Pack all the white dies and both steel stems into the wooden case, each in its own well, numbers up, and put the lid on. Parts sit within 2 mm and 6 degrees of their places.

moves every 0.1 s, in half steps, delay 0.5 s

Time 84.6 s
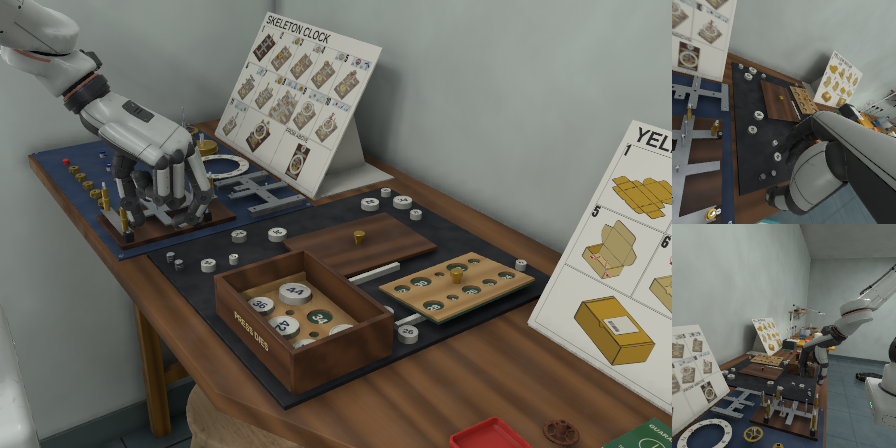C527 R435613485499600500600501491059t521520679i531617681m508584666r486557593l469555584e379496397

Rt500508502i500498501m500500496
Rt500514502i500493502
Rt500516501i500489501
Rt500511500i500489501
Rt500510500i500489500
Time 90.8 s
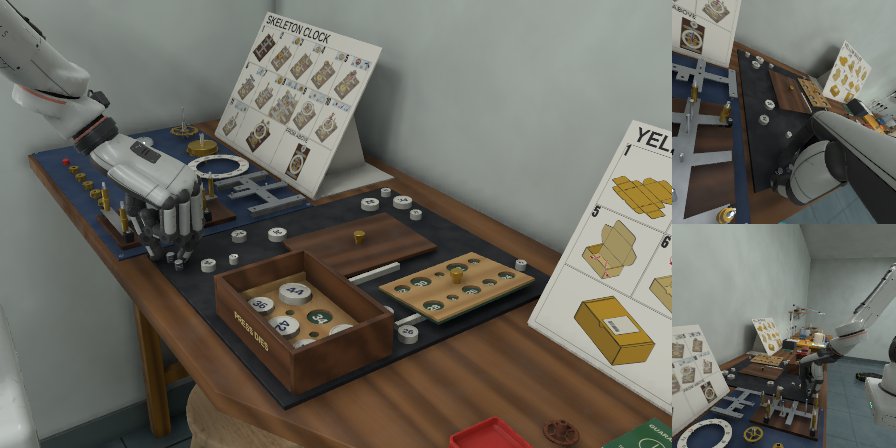C527 R435629487499600500600501491007t522546677i522586678m509562606r486557593l470556585e382497409

R498496500t500504499i500498499m500500497r500500498l501500498
R498496500m500500496r500500497l501500497
Ri500498499m500500496r500501497
Ri500499500m500500497r499501497l500500498
Rt500502500i500499501m500500503r499500503l500499503
hold
Rt499503501i500498501l500500503
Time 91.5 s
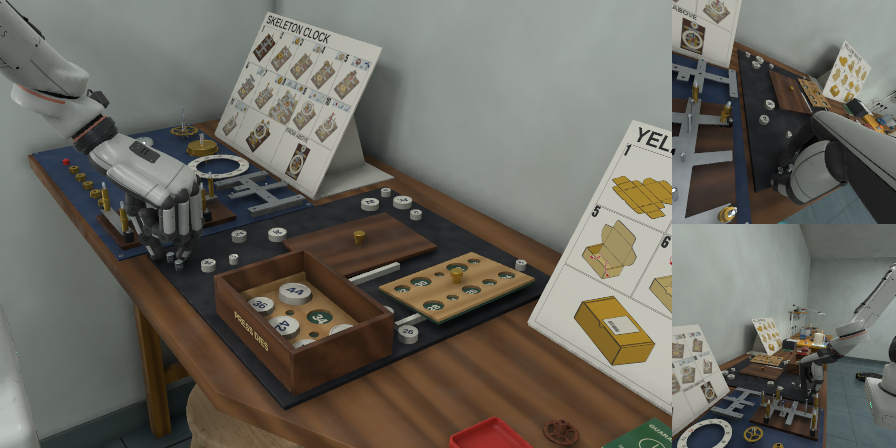C527 R435629487500600500600500491005t522547677i522586678m509562605r486557593l470556584e382497409

R500498498i500496500r500500501
Rt500504500i501495500
Rt500502499i500497499l501500499
Rt500503499m500500498r500500498l501500498
Rt500502499i500498499m500500496r500500496l501500497
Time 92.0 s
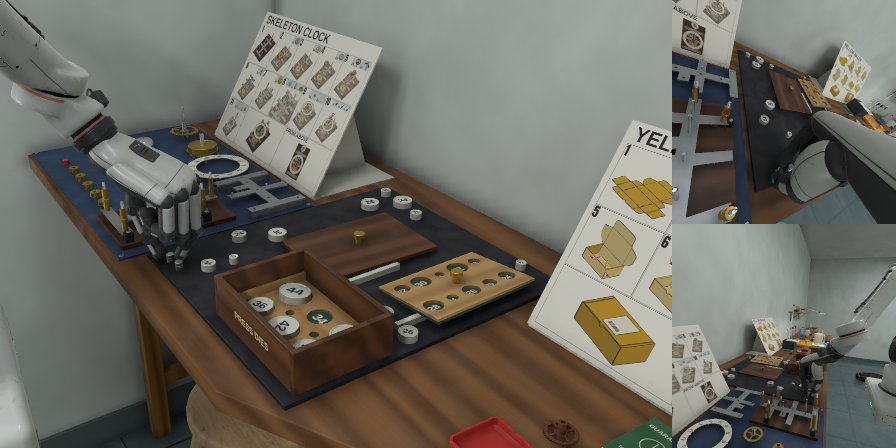C527 R435629487499600500600501491000t522551676i522583678m509562605r486557593l470555585e382497409

Rl500501497
Rm500500497r500501497
hold
R500496498
R503480497
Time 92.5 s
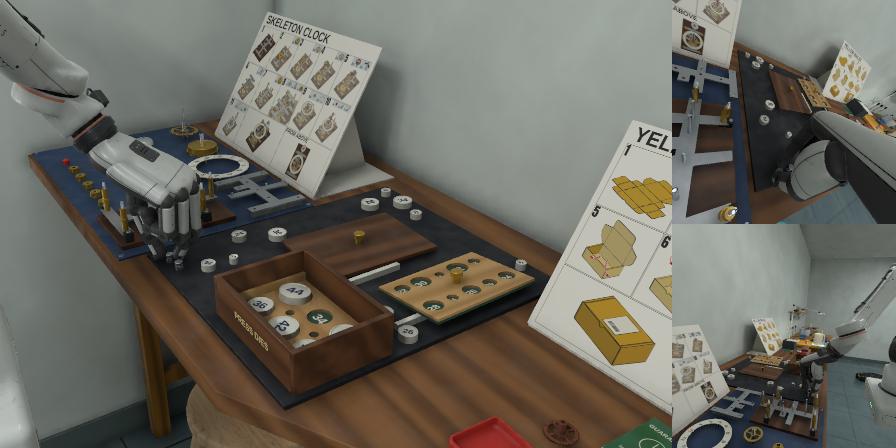C527 R435629487499600500600501491000t521551677i523581678m509562604r486557592l470556584e382497409

R508460492
R526446475500492500500
R547442455500484500500
R562452440500480500500
R570466432500476500500
R573476428500474498500
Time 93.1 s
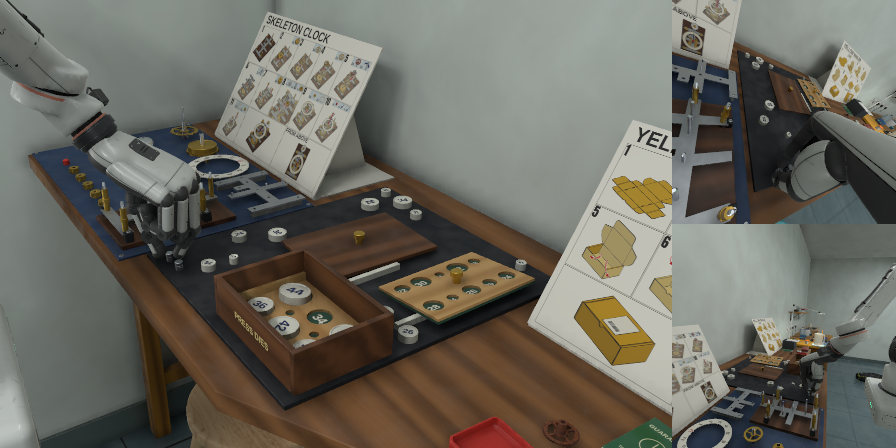C527 R435627487499600500600501491000t521551677i523581678m509562601r486558589l469557581e382496408

R573482428500474498500
R568488433500476498500
R562490440498478498500
R555490447498480498500
R547490453500484498500
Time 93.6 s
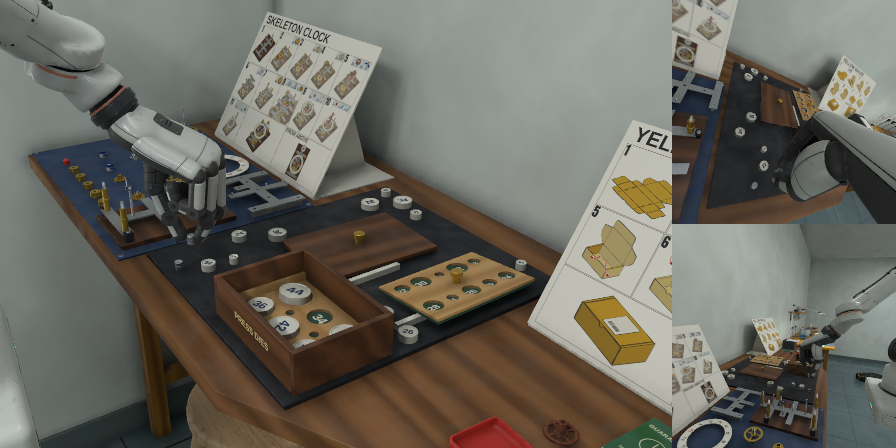C527 R448614475498600500600502507000t521551677i523581678m509562600r486558589l469557581e374497389

R542492458501486496500
R542492460499486496500
R542494460498486498500
R544496459498486500500
R544498459498486500500t501503499m500499499l501500499
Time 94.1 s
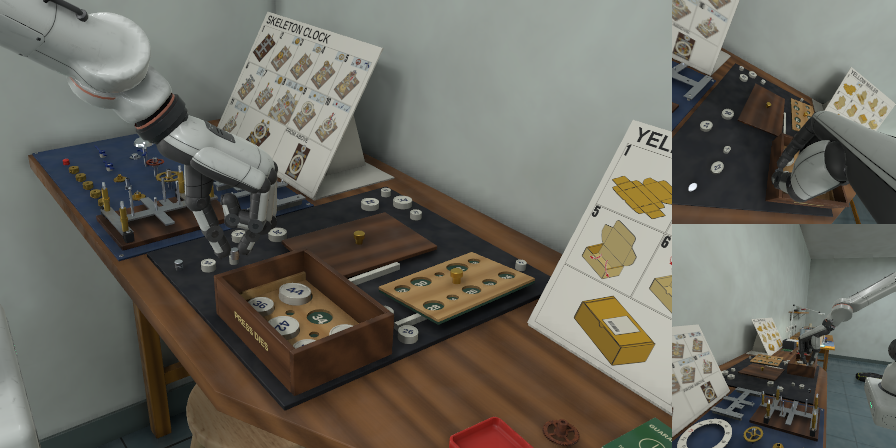C527 R465611458498600500596502529000t521551677i523581678m509562600r486558589l469557581e364498388

R544500459500486498500
R542512456500486498500
R545526455498484498500
R544538459498484498500
R528548474500490498500
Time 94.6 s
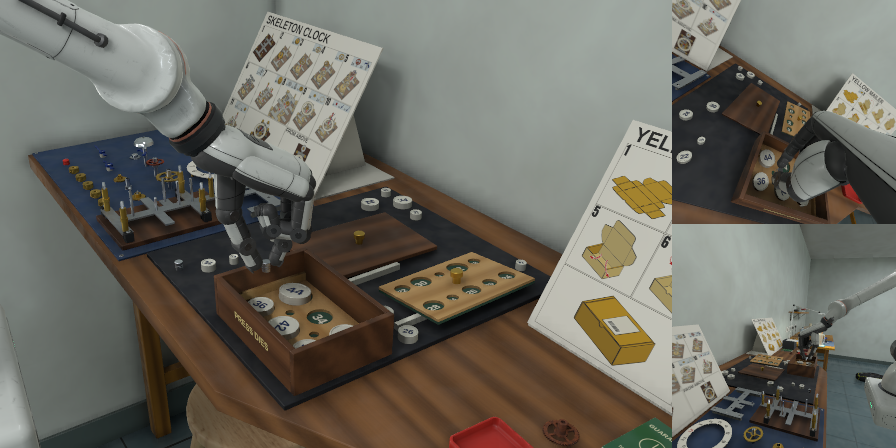C527 R477609447499600501591501542000t521551677i523581678m509562600r486558589l469557581e365497393

R513552487500494498500
R501542494
R498524498498498500500
R498510500
hold
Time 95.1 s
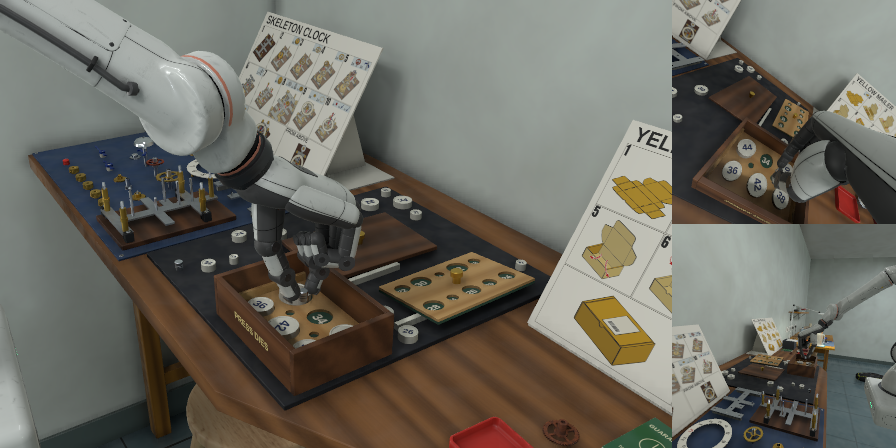C527 R489614436499600500584500555000t522552676i523581678m509562600r486558589l470557580e378496399

hold
R498498500
hold
hold
hold
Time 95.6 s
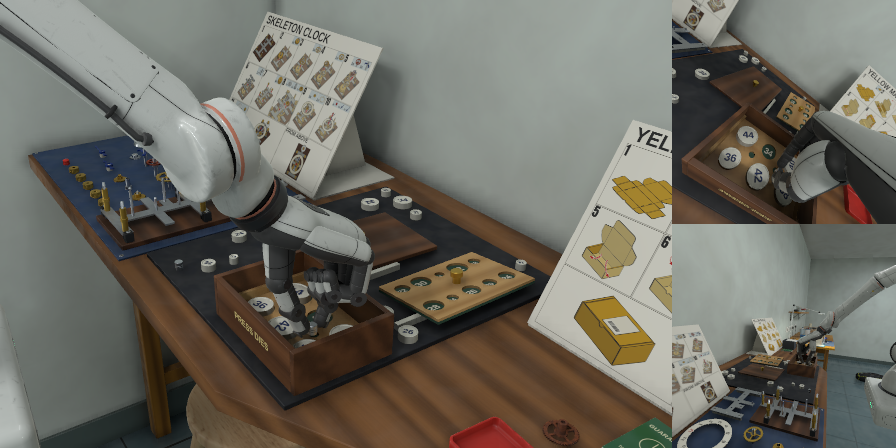C527 R491623434499600500582500557000t522552676i523581678m509562600r486558589l470557580e386496400

R499502504
R501504506502500500500
R501504504
R502504500
hold
R500502500
hold
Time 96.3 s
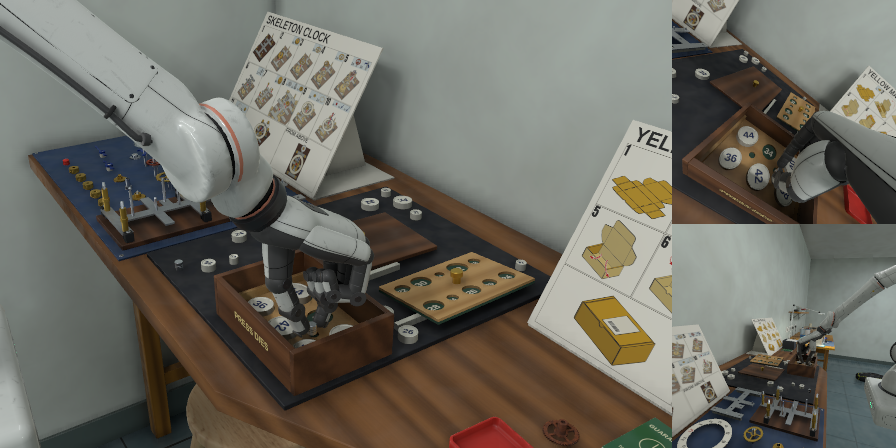C527 R491623435500600500582500557000t522552676i523581678m509562600r486558589l470557580e386496400

R500502500
hold
hold
R498500498
hold
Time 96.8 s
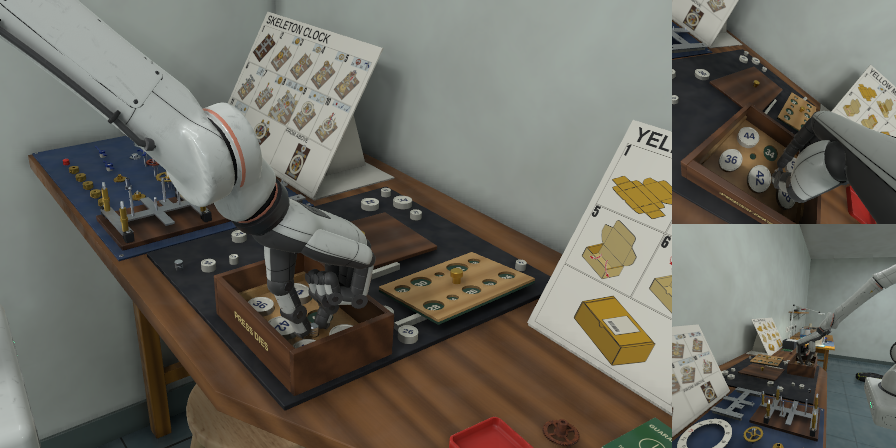C527 R491625435499600501582500557000t522552676i523581678m509562600r486558589l470557580e388496400

hold
hold
Rt500501500i500499500
Rt500501500i500501500
Rt500499500
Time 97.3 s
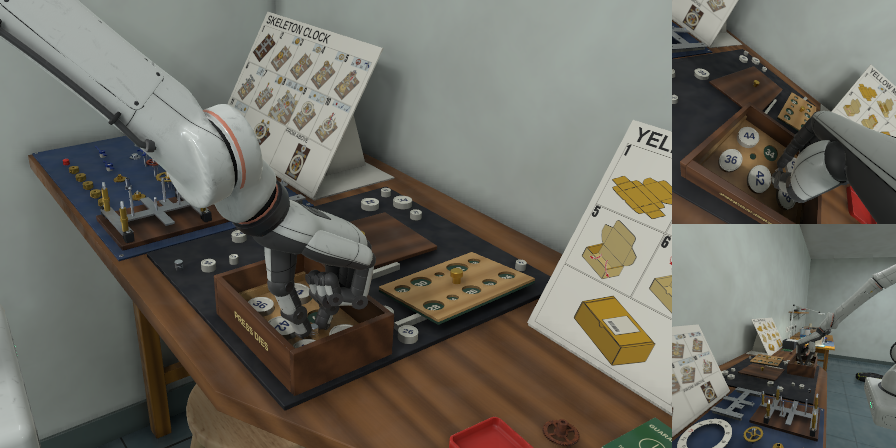C527 R491625435499600501582500557000t522552676i523581678m509562600r486558589l470557580e388496401

Rt500498500i500502500
Rt500497500i499503500
Rt500497500i499504500
Rt500499500i499504500
Ri499504500
hold
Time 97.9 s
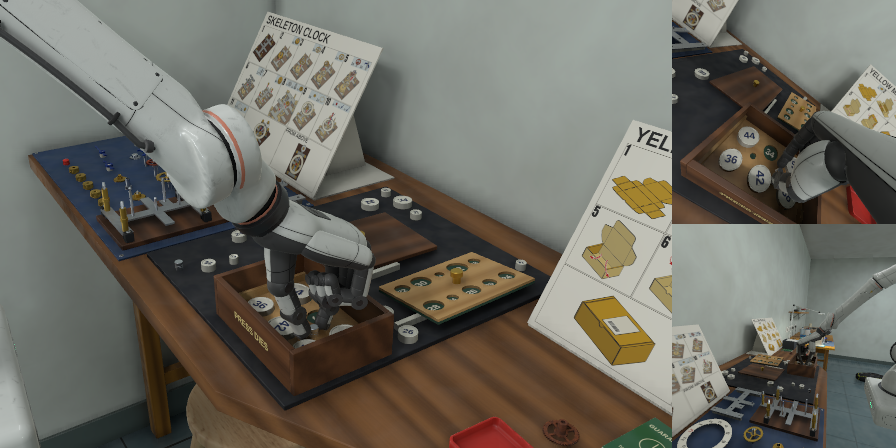C527 R491625435499600501582500557000t521550677i523582678m509562600r486558589l470557580e388496400

hold
R497492503500498498500t501500500
R494478507503494497500i500502501
R485470521507488497500i500500501m500500501r500500501
R472472541511482496500t500499500i500499500m500500503r500500502l500499502
